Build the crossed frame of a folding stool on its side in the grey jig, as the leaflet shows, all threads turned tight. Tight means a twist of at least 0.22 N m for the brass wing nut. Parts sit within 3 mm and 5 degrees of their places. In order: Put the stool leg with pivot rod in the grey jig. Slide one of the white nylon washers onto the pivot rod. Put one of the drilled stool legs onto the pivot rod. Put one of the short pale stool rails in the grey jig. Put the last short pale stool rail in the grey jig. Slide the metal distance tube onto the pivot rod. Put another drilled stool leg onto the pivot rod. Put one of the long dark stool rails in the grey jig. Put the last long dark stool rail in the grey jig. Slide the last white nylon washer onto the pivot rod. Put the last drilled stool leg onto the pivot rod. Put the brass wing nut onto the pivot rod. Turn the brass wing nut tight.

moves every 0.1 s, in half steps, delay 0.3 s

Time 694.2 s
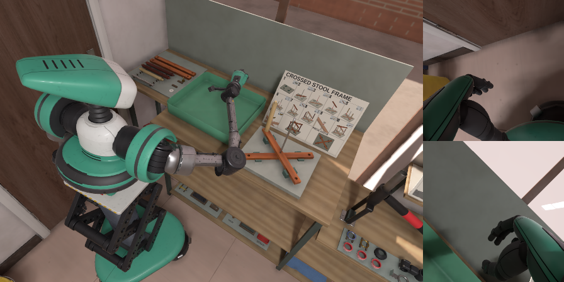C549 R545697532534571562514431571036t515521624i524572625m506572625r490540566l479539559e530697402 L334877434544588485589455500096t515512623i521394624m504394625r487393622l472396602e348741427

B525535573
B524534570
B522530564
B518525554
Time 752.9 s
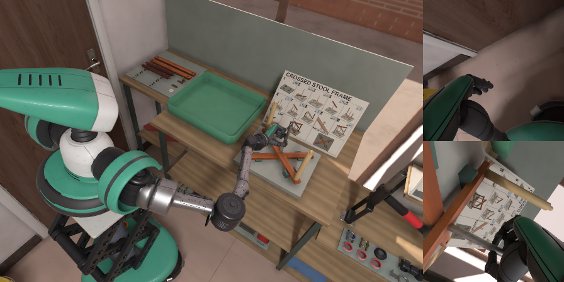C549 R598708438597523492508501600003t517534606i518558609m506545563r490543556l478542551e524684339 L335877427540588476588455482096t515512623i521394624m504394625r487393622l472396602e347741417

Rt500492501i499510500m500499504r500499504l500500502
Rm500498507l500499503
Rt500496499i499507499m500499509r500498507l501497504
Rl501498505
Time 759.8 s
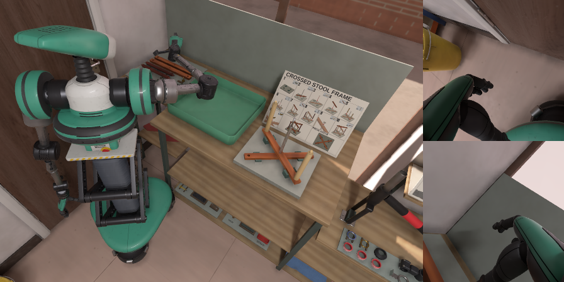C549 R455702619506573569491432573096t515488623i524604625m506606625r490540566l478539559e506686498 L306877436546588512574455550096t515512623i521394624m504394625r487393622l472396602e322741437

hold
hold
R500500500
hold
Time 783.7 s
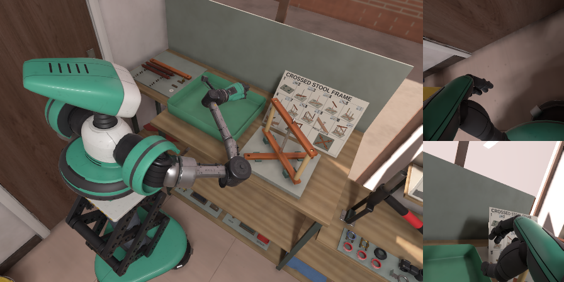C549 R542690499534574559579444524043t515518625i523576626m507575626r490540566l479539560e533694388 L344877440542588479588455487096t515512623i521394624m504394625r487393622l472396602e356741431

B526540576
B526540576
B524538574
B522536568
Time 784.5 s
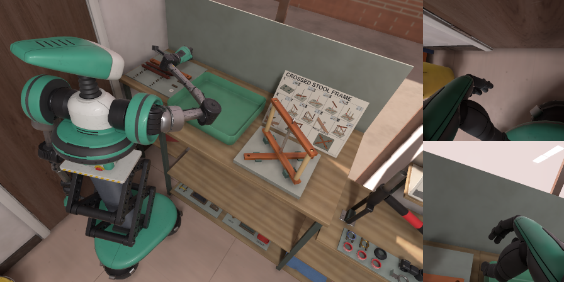C549 R469691574508574567563444554043t515518625i523576626m507575626r490540566l479539560e506694468 L312878440547588497586455524096t515512623i521394624m504394625r487393622l472396602e327741436

B504506512
hold
hold
hold
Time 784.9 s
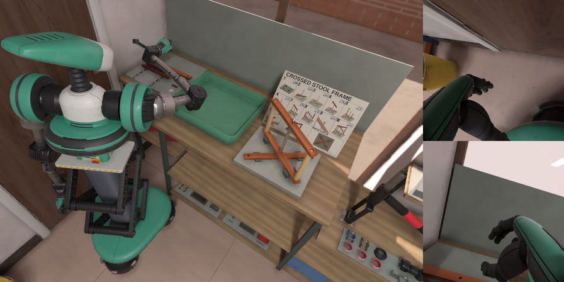C549 R442691589500574567555444561043t515518625i523576626m507575626r490540566l479539560e492694489 L303878438547588502583455534096t515512623i521394624m504394625r487393622l472396602e318741435

hold
hold
hold
hold
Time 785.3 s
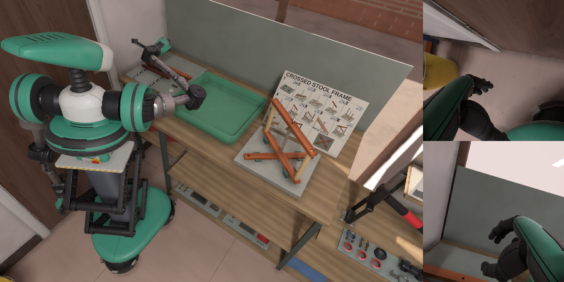C549 R441690589500574568555444562043t515518625i523576626m507575626r490540566l479539560e491694490 L303877437547588503582455534096t515512623i521394624m504394625r487393622l472396602e318741435

R491520512488500500500t500505500i500494500m499494500
R479542527477500500500
R467560538465500500500t500505500i500493500m500494500
R463572543458500499500t500505500m500496500
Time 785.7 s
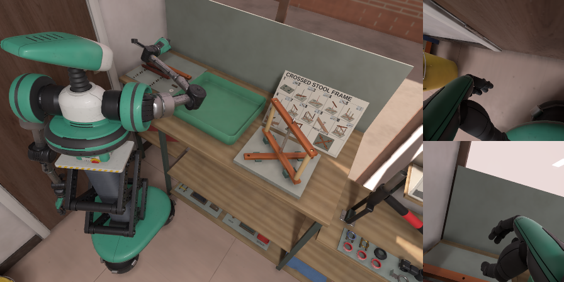C549 R441690589500574568555444562043t515518625i523576626m507575626r490540566l479539560e491694490 L303877437547588503582455534096t515512623i521394624m504394625r487393622l472396602e318741435

R459580548455500499500t500502499i500497499m500498499
R459586548455500499500t500509498i500494498m500494498r500500498l500501498e418488551
R465582539462500499500t500501500i500499500m500499500r499500500l500500499e428490540
R477574528474500499500t500506499i500498499m500497499r500500499l500500499e445498525
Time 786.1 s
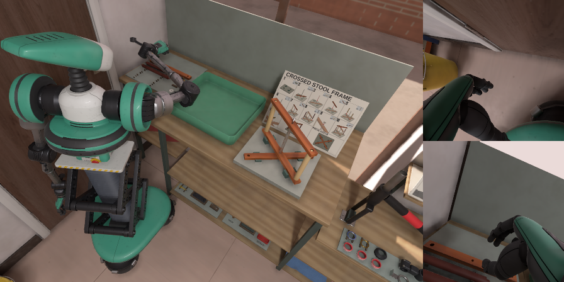C549 R435703596500588548555460573030t515523625i523569626m506569626r490540566l479539560e482695498 L303877437547588503582455534096t515512623i521394624m504394625r487393622l472396602e318741435

R489562513486500499500t500498501i500503501m500503501r500500501l500500501
R498544504
R502526499
R500510500
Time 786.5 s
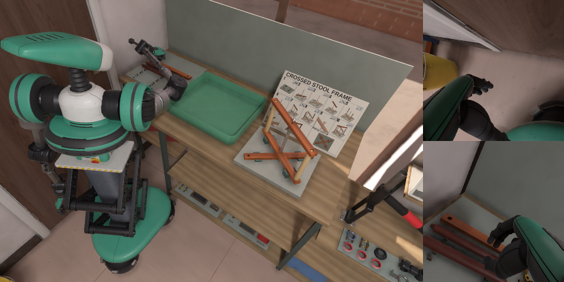C549 R429719603501597524555480581022t515528624i523565625m506565625r490540565l479539559e467693506 L303877437547588503582455534096t515512623i521394624m504394625r487393622l472396602e318741435

hold
hold
hold
hold
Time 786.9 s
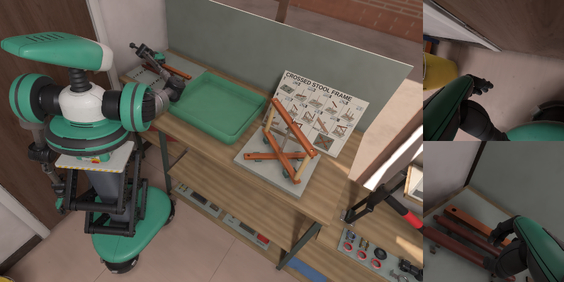C549 R428728604501598520555483582026t515527624i523567626m506568625r490540566l479539560e465695506 L303877437547588503582455534096t515512623i521394624m504394625r487393622l472396602e318741435

R500498500
hold
R500498500
R500498500
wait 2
R500518500
R503536501
R503542501500502500500
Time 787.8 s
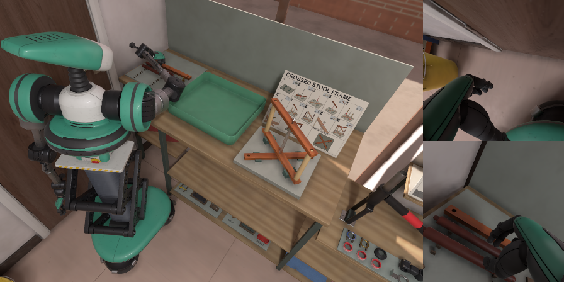C549 R428727604501598520555483582026t515527624i523567626m506568625r490540566l479539560e465695506 L303877437547588503582455534096t515512623i521394624m504394625r487393622l472396602e318741435

R502536499
R500528500
R500524500
R502520499
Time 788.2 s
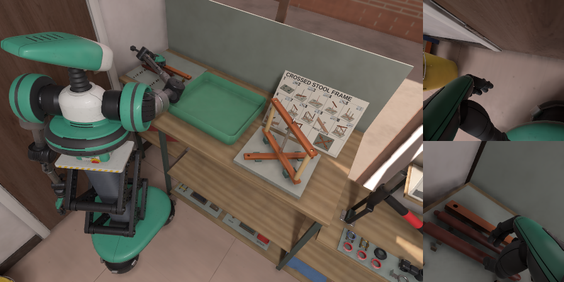C549 R428733604501598520555483581026t515527624i523567626m506568625r490540566l479539560e464697505 L303877437547588503582455534096t515512623i521394624m504394625r487393622l472396602e318741435

R502516499
hold
R503508501
hold
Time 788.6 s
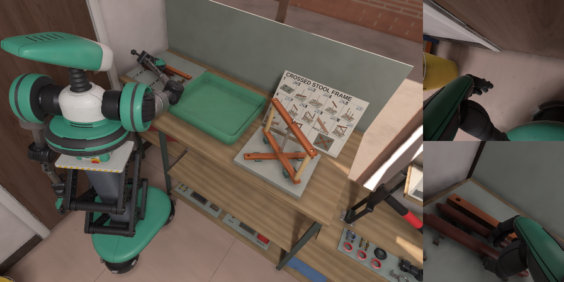C549 R428738604501598520556483581026t515527624i523567626m506567625r490540566l479539560e464700504 L303877437547588503582455534096t515512623i521394624m504394625r487393622l472396602e318741435

hold
R502498499m500503501
R500490500
R500492500m500503501
R499498498
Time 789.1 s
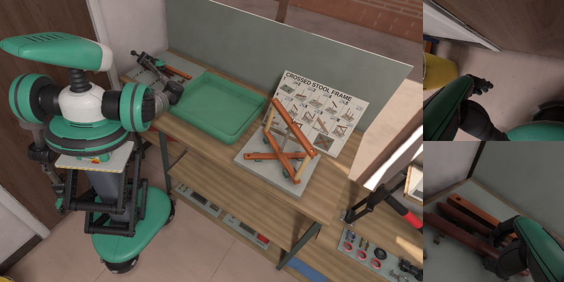C549 R428739604501598521555482581025t515527624i523567626m506566625r490540566l479539560e464700504 L303877437547588503582455534096t515512623i521394624m504394625r487393622l472396602e318741435

R499504498m500499500
R500508500
R500508500
R503506501
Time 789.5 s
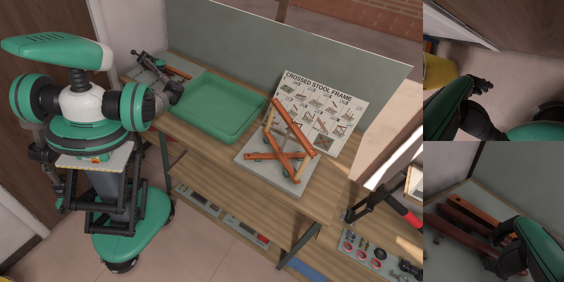C549 R428738603501598520556483581027t515527624i523567626m506569626r490540566l479539560e464700504 L303877437547588503582455534096t515512623i521394624m504394625r487393622l472396602e318741435

R503506501
Rm500501500
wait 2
Rt500505500i500495500m500496500
Rt500509498i500495499m500497499r500500499l500500499
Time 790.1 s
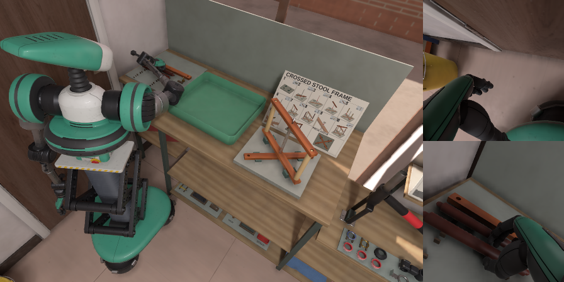C549 R428739603501598521556482581025t515527624i523567626m506566625r490540566l479539560e464700504 L303877437547588503582455534096t515512623i521394624m504394625r487393622l472396602e318741435

Rt502521494i499489497m499491497r500500497l500500497
Rt502524491i499489496m499491496l501500497
R500490500m499491497r500500497
R501466497t502523492i498489497m500490497r500500497l501501498
R501442497l501500498e511474507
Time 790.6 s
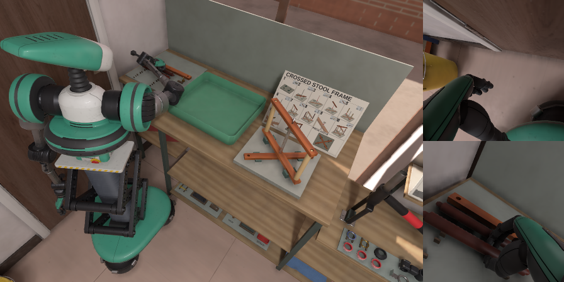C549 R428739603501598521556482581018t515530624i523563625m506563624r490540565l478539559e464700504 L303877437547588503582455534096t515512623i521394624m504394625r487393622l472396602e318741435

R501426497502498499500t502521493r500500497l500500498
R508414498505494492500t502518494i499490497m499491496r500500497l500500498
R521404499508486486500t501515495i499492497m499493497l500500498
R531398500509480480500t501513496i499493498m500494497r500501497l500501498
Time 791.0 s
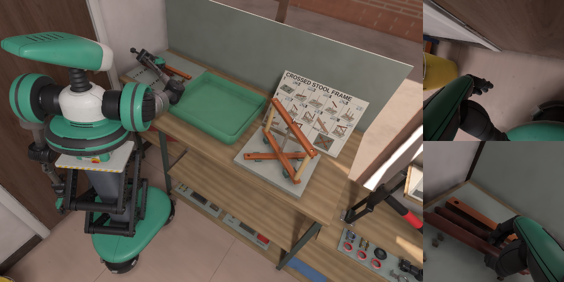C549 R428735603501598520556483581016t515532624i523563625m506563625r490540562l479540556e465698505 L303877437547588503582455534096t515512623i521394624m504394625r487393622l472396602e318741435

R534400498512476477500t501512497i499494498l500501498e544462492
R535402496513476476500t501511497m500495498e547462489
R536404497513476476500r499501499l500501499e545464485
R536402497513474476500i500495498l500501499e541464483
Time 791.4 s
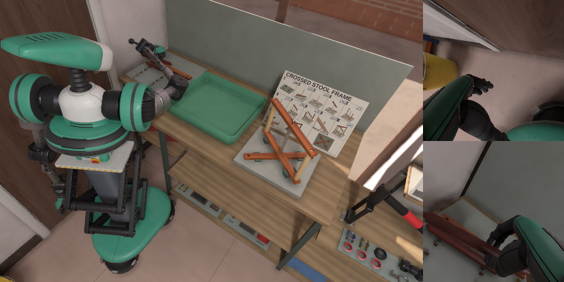C549 R432713603508596526546473585017t515532624i523563625m506563625r490540558l479540553e470691505 L303877437547588503582455534096t515512623i521394624m504394625r487393622l472396602e318741435

R536402497513474476500r499501499e540466481
R536404497513476476500e537466480
R536406497513476476500t501513496i499494498m500494498r500502499e535468481
R537402499515474477500t501514496e533466481
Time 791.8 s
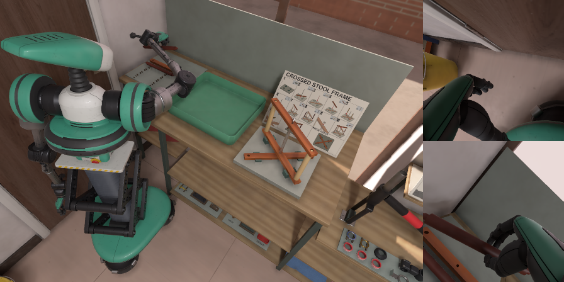C549 R440692603519590538523458588017t515531624i523563625m506563624r490542557l478541551e480683502 L303878437547588503582455534096t515512623i521394624m504394625r487393622l472396602e318741435

R537404496513474478500t501515495i499493498m500492497e530468480
R539402495513476476500t502516495e527466479
R537404496513476476500e526470477
R538404498515474477500e523470480
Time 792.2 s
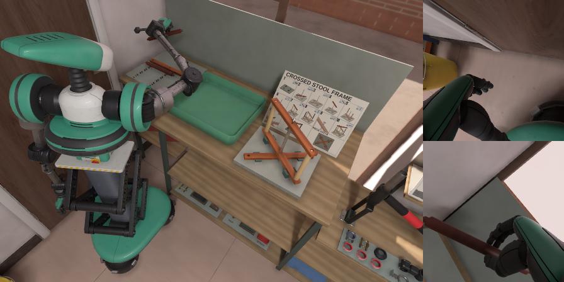C549 R447674603526583549502449586017t515531624i524562624m506563625r490543556l478542551e487676498 L303877437547588503582455534096t515512623i521394624m504394625r487393622l472396602e318742435

R538404498515474477500e518470483
R539402495515476477500t501515495e517468481
R537404496513476476500
R536412497515478477500
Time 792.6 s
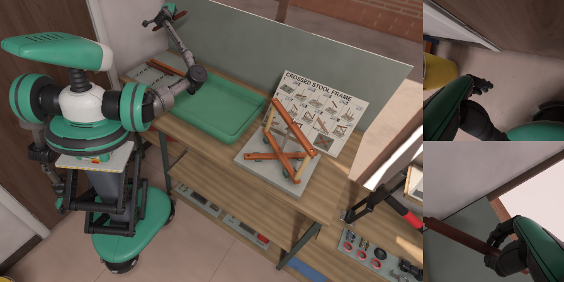C549 R456651604530571564473442577016t515531624i524562625m506563625r490543556l478542551e493669494 L303877437547588503582455534096t515512623i521394624m504394625r487393622l472396602e318741435

R531422498514480480500
R526436496510482485500
R520452498506486487500
R513468499507492491500
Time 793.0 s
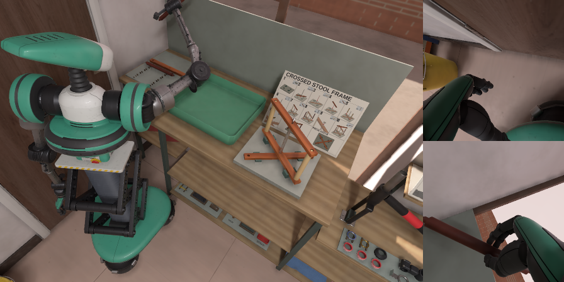C549 R464630604529559575451442565016t515531624i524562625m506563625r490543556l478542551e495662491 L303877437547588503582455534096t515512623i521394624m504394625r487393622l472396602e318741435

R504484500
hold
hold
hold
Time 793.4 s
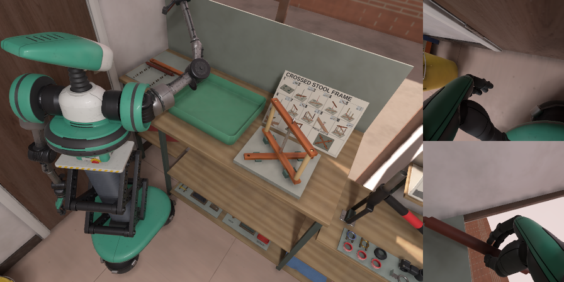C549 R468620604526553581439444556016t515531624i524562625m506563625r490543556l478542551e494659491 L303877437547588503582455534096t515512623i521394624m504394625r487393622l472396602e318741435

hold
hold
R500502500
hold
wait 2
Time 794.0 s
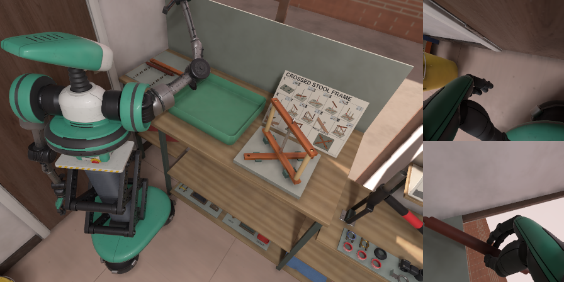C549 R468619604526551582439443555016t515531624i524562625m506563625r490543556l478542551e494659491 L303877437547588503582455534096t515512623i521394624m504394625r487393622l472396602e318741435

hold
Rt502514496i499494499 B498497499
B496493497
B493489495
R507498496500500500500 B491486493
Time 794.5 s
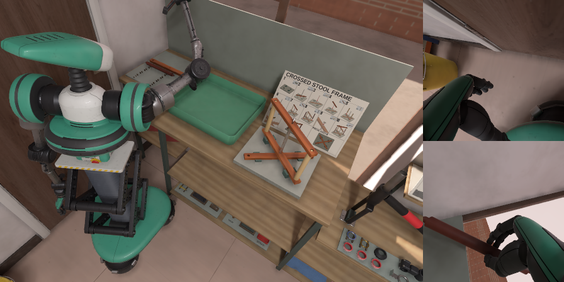C549 R468619604526552582439443555016t515531624i524562625m506563625r490543556l478542551e494659491 L303877437547588503582455534096t515512623i521394624m504394625r487393622l472396602e318741435

Rt501513496i499495498 B489482492
Rt501512496m499493497 B487479490
Rt501511497i499496499 B484476489
B482473487
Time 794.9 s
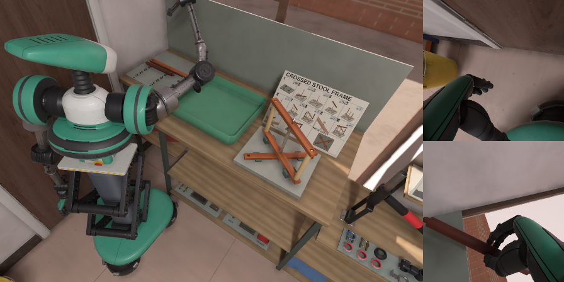C549 R474619600527552581439444556016t516531624i524562625m506563625r490543556l478542551e499659486 L307877435547588502583455533096t515512623i521394624m504394625r487393622l472396602e322741433

Rt501513496i499494499 B480469486
R502498496 B479466484
Rt500513496 B477464483
Ri499495498 B476462482
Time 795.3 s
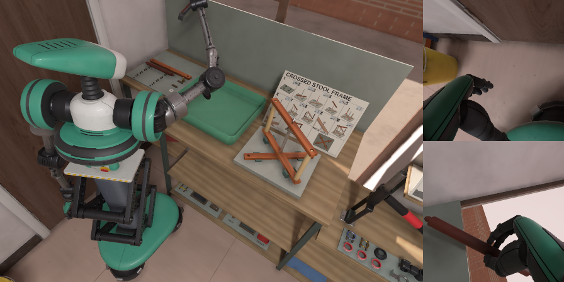C549 R492619588531552580442444559017t516531624i523563625m506563624r490543556l478542551e511659475 L318878430547588500584455530096t515512623i521394624m504394625r487393622l472396602e332741428

Rt500512496 B474460482
Rt500511497 B473458481
Rt500512497i500495499 B471457480
Rt501514496m500492497 B471455479
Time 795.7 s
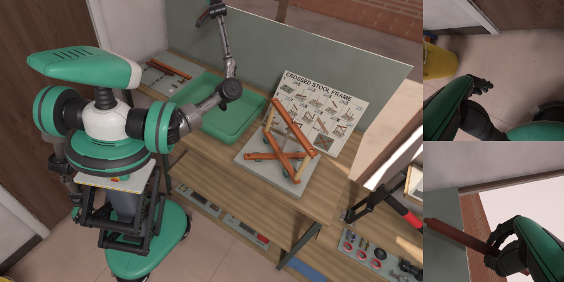C549 R512619574534552579444444561016t515531624i523562625m506563624r490543556l478542551e527659458 L331877423547588498585455526096t515512623i521394624m504394625r487393622l472396602e346741420

Ri500494499 B470454478
B470453478
Rt500512496i499495498m500493497 B469453478
Rt500511497i499496499 B469453478
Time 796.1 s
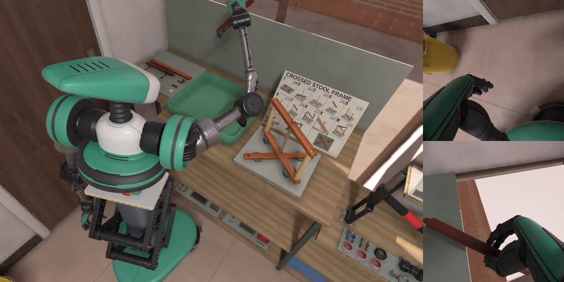C549 R541619549539552576448444565017t515531624i524562625m506563624r490543556l478542551e546659436 L351877412547588495587455520096t515512623i521394624m504394625r487393622l472396602e363741409

Rt500510498i499497499m500494498 B469453478
Rt500510497 B470454478
B471454478
Rt500509498m500495498 B471455479
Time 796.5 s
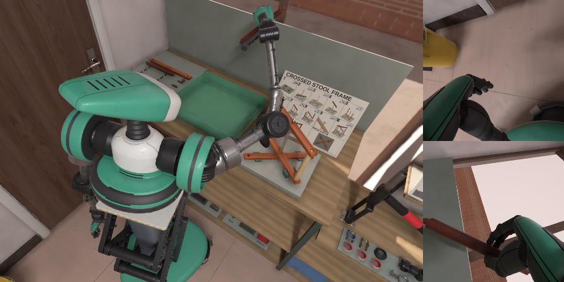C549 R564619527544552574452444568017t515531624i523562625m506563625r490543556l478542551e565659411 L366877401546588492588455515096t515512623i521394624m504394625r487393622l472396602e380741396

Rt500508498i500497499 B472456480
B473458480
Ri500498499 B474460481
B475462482
